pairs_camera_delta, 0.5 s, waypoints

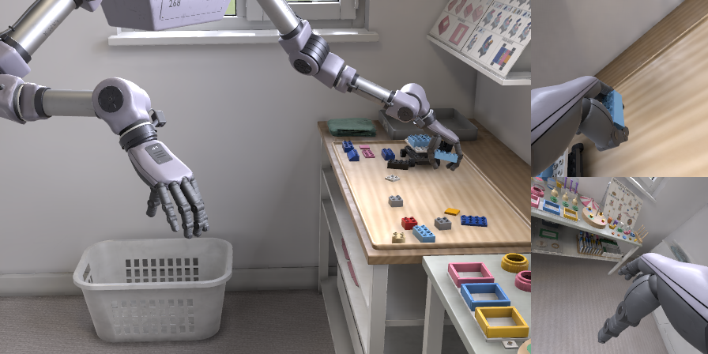R -155 71 1220, 1 94 34, 79 20 -58, 96, tips 15 -12 123, 26 105 124, 5 106 125, -16 106 122, -40 102 103. L 517 -32 2065, 0 95 32, -100 0 0, 27, tips 13 -26 121, 23 -72 123, 5 -64 122, -12 -43 55, -28 -40 51. Base. Camera 732, -1 -94 -34

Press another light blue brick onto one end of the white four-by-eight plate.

R: position x=+0 y=+0 z=+0 | L: position x=+0 y=+35 z=+12 rotation rx=-0.6 ry=-0.1 rz=-1.3 grip=-15 thumb thumb_x=+5 thumb_y=-29 thumb_z=-8 index index_x=-2 index_y=+19 index_z=-4 middle middle_x=+0 middle_y=+8 middle_z=-3 ring ring_x=+0 ring_y=+0 ring_z=+0 little little_x=+0 little_y=+0 little_z=+0 | base forward=+0 left=+0 turn_left=+0.0
